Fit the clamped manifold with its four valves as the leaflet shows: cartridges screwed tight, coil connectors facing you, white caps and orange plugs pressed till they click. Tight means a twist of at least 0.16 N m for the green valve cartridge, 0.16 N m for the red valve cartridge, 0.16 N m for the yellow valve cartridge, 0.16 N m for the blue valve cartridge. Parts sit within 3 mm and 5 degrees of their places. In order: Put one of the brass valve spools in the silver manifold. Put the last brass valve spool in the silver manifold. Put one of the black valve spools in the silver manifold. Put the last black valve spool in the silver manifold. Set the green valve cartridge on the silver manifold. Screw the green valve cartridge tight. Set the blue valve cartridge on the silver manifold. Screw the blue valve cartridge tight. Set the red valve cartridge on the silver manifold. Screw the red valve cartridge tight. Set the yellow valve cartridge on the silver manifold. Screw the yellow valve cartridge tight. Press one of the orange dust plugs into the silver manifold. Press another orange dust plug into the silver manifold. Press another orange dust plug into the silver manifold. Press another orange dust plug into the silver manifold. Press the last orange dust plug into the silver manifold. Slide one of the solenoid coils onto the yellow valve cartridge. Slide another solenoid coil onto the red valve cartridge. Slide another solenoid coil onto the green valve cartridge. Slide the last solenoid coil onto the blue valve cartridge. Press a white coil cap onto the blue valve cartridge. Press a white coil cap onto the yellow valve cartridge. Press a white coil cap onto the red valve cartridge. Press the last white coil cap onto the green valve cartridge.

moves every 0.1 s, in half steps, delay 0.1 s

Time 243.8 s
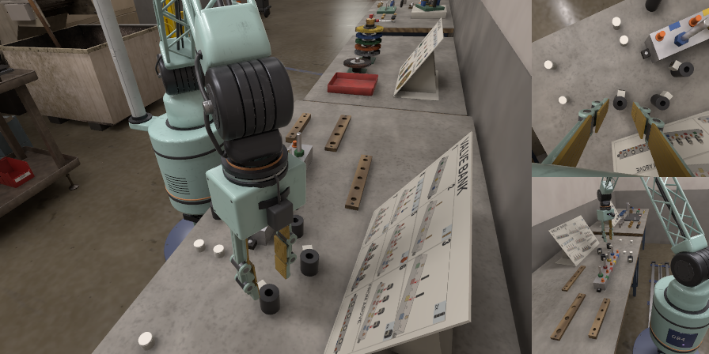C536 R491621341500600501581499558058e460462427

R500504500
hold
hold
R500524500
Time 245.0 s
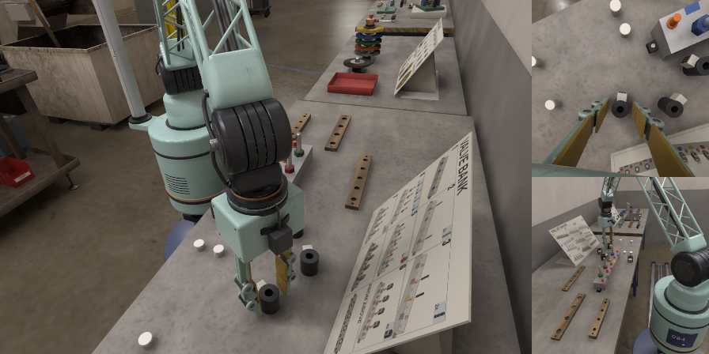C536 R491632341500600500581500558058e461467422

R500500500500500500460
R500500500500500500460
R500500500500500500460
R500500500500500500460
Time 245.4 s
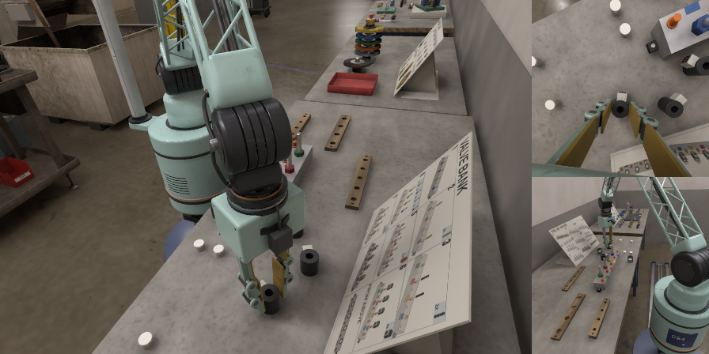C536 R491632341500600500581500558038e461467422

R500500500500500500490
R500496500500498500490
R501476503500498500490
R501448504500496500500
R501416517500490500500
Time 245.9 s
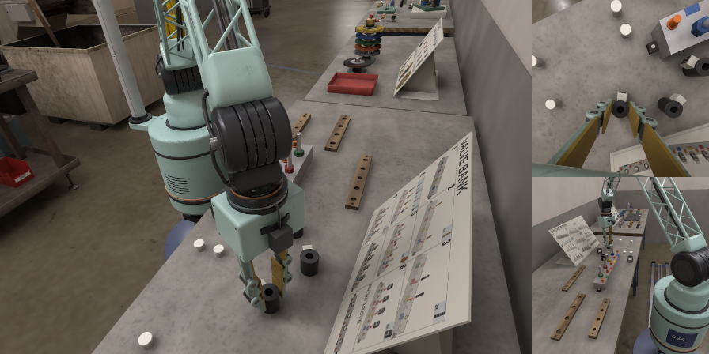C536 R491629342500600500581500559038e460464424

R503398532500484500500
R505396558499480502500
R509406580501480503500
R510424602503480503500
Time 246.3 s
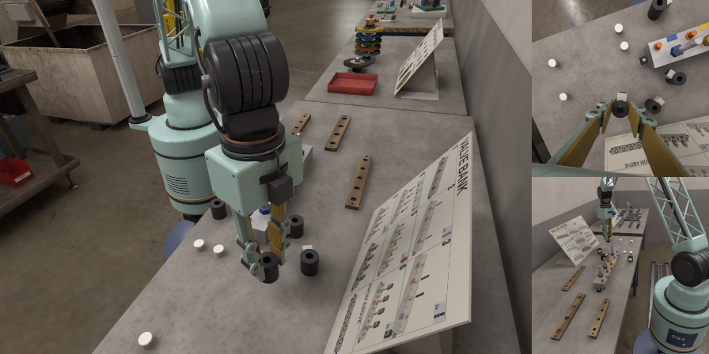C536 R492612348501600498575501567038e458454436

R509438612504478501500
R511456619506478502500
R509468624506478502500
R511480627506478502500
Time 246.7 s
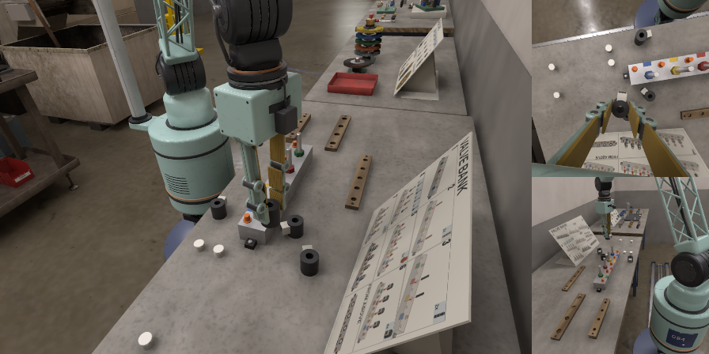C536 R494598370500600497563502577038e455441457

R510486631506478500500
R510492629506478500500
R509496626506478502500
R511502614506482502500
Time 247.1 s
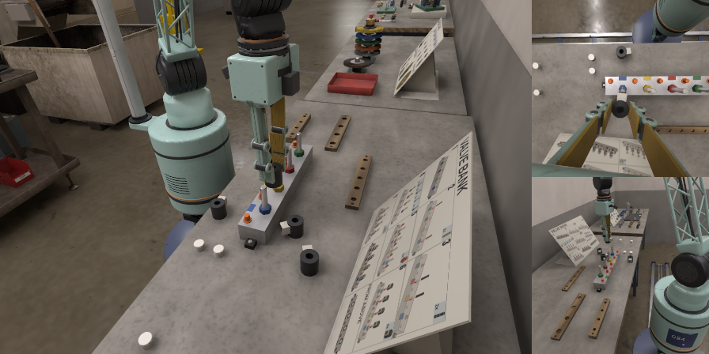C536 R497595397500600497550502586038e453432475

R510510597506486500500
R505520564506490500500
R501524536506494500500
R502518515
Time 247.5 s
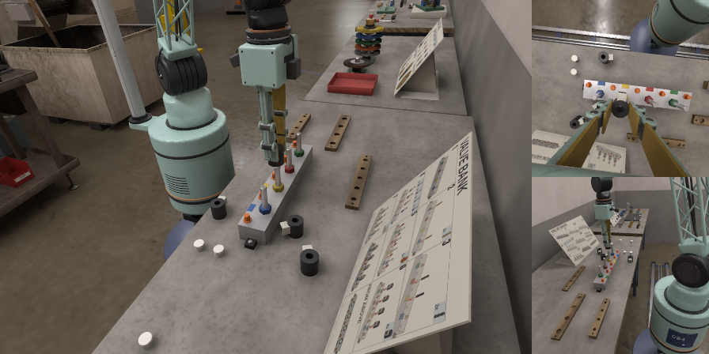C536 R499597417500600497540503591038e452428486

hold
hold
hold
R500502500
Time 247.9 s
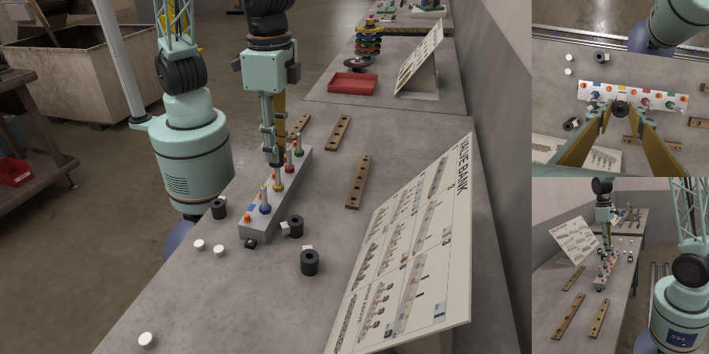C536 R499599418500600500540500592038e453429485

R502508501
R502514501
R500520500
R500536500
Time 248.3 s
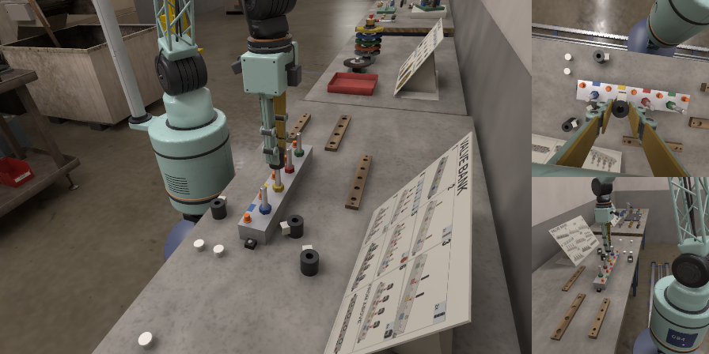C536 R499602418499600500540500592038e454430483

R500554500
R500560500
R499550502
R500534500
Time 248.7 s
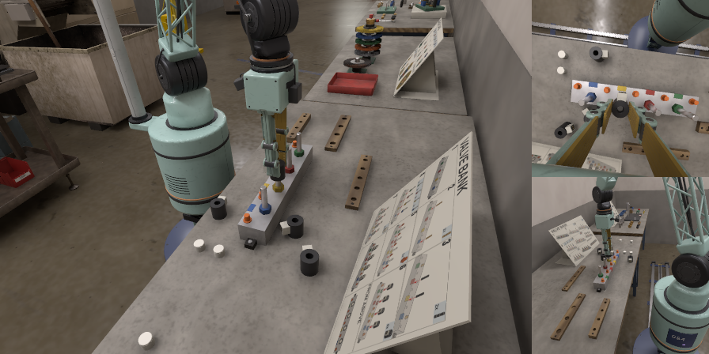C536 R499611418499600500540500592038e458433477

R500520500
hold
hold
R500502500500500500520
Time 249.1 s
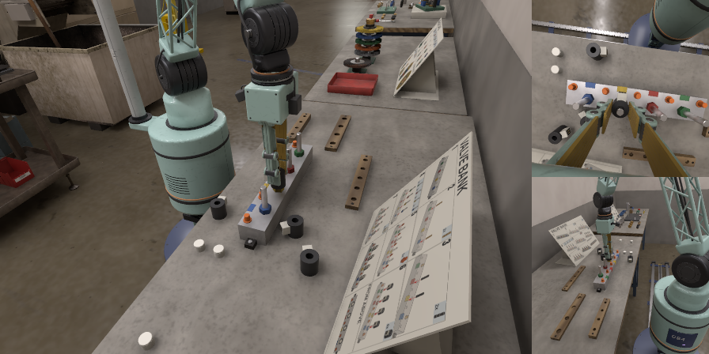C536 R499616418500600500540500592038e461434474

hold
R500500500
hold
R500496500
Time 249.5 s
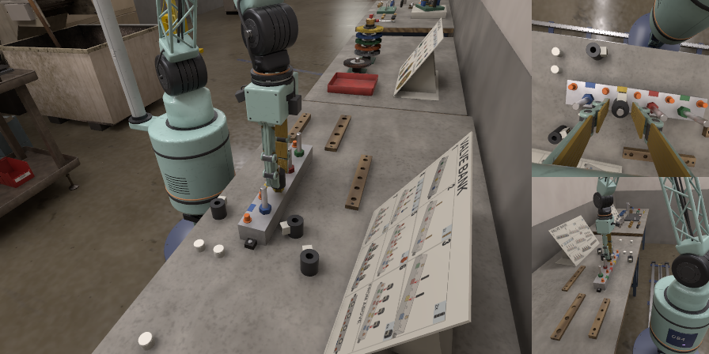C536 R499616418500600500540500592058e461435473

R500476500
R501452498500498500500
R505428485500492500500
R512424462500484500500
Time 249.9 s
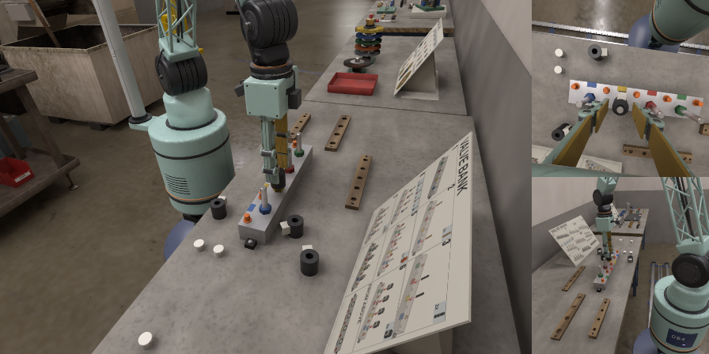C536 R499611418500600500539500592058e458433477

R523452427500470500500
R531494399502458501500
R534542391501452503500
R530568405500452500500
